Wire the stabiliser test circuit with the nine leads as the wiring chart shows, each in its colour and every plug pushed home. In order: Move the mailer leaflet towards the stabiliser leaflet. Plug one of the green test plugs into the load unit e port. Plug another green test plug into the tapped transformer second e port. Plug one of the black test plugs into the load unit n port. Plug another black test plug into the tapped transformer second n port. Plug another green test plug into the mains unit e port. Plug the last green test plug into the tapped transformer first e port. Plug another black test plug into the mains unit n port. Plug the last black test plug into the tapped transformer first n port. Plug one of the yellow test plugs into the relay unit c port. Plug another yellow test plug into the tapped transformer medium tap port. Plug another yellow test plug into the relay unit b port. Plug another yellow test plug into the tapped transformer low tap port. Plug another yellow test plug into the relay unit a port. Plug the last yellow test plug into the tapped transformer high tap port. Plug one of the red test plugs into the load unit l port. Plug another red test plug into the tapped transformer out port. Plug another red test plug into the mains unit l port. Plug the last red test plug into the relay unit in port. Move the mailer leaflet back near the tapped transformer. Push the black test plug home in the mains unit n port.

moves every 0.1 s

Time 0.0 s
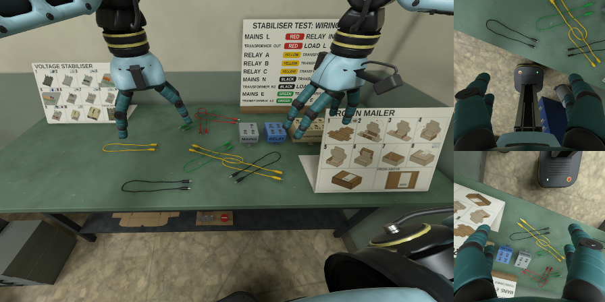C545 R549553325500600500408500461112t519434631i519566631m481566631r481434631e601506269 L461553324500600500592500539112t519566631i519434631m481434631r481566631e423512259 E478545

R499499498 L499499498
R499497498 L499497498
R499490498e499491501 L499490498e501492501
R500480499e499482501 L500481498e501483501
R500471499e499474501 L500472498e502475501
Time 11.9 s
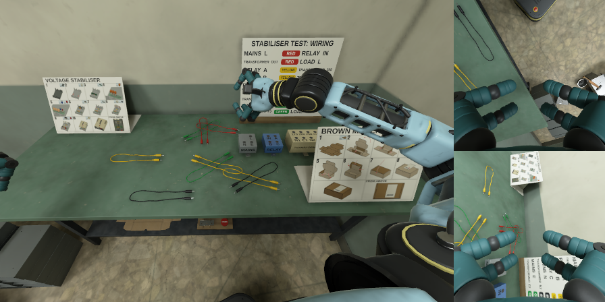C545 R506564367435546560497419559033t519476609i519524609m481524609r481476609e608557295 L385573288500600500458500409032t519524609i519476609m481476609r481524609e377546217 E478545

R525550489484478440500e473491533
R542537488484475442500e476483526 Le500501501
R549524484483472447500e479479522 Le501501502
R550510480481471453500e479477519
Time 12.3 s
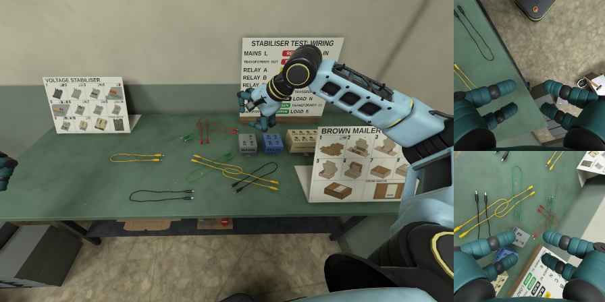C545 R518577362463586535438449560033t519476609i519524609m481524609r481476609e601553303 L385573288500600500458500409032t519524609i519476609m481476609r481524609e376546217 E478545

R547500477481471460500e482478515
R543491477481473467500e484478512
R537488478482476474500e488480508
R531486481485481480500e489483507
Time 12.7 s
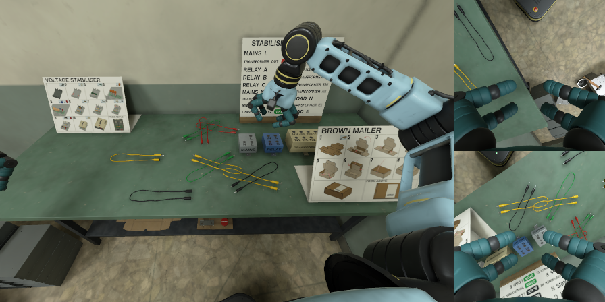C545 R532576355490599510411486543033t519476609i519524609m481524609r481476609e596546306 L385573288500600500458500409032t519524609i519476609m481476609r481524609e377546217 E478545

R524487486488486485500e491486505
R517490490492491490500
R510494495495495495500
hold
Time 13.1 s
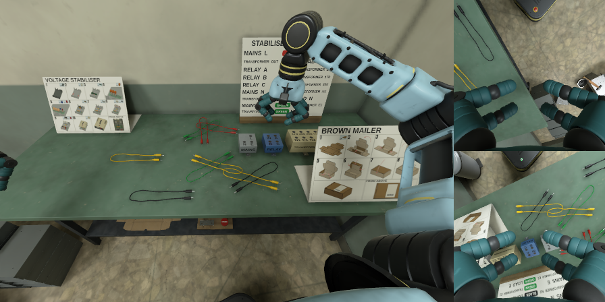C545 R537573352499600500406499534033t519476609i519524609m481524609r481476609e595543307 L385573288500600500458500409032t519524609i519476609m481476609r481524609e377546217 E478545

R502499499
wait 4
R501500499
hold
hold
Lm500506504r500494504
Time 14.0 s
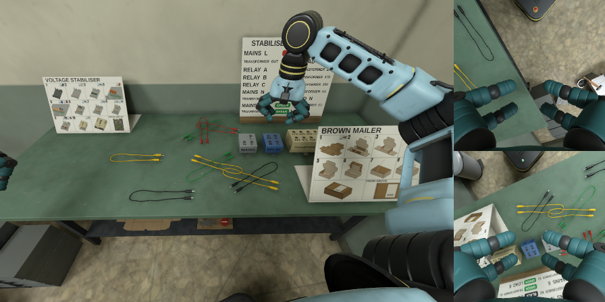C545 R537573352500600500406500534033t519476609i519524609m481524609r481476609e595543307 L385573288500600500458500409032t519524609i519476609m481476609r481524609e376546217 E478545

hold
hold
Lm500506503r500494503
Lm500506503r500494503
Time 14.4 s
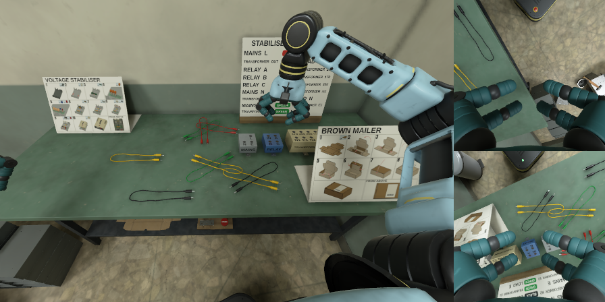C545 R538573352500600500406500534033t519476609i519524609m481524609r481476609e595543307 L385573288500600500458500409032t519524609i519476609m481483613r481517614e377546217 E478545

Lm500506503r500494503
Lm500506503r500494503
Lm500507502r500493502
Lm500507502r500493502
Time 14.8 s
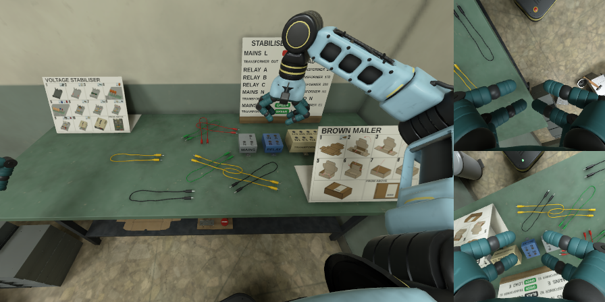C545 R538573352500600500406500534033t519476609i519524609m481524609r481476609e595543307 L385573288500600500458500409032t519524609i519476609m481490616r481510617e376546217 E478545

Lm500507502r500493502
Lm500506502r500494502
Lm500503503r500497503
Lm500501503r500500503
